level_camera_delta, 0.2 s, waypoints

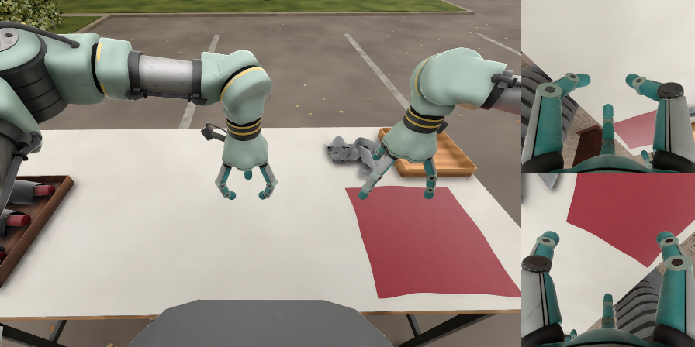R 293 407 384, 0 100 0, 1 0 -100, 142, tips 0 -82 147, 71 41 147, -71 41 147. L -30 407 362, 0 100 0, 0 0 100, 59, tips 0 38 147, 33 -19 147, -32 -19 147. Base. Head 0 45. Camera 1397, 0 71 70, 100 0 0

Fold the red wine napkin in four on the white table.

R500500500t500500500i500500500m500500501 L499500500500500500501i500500500m499500500 B500447500 E500500
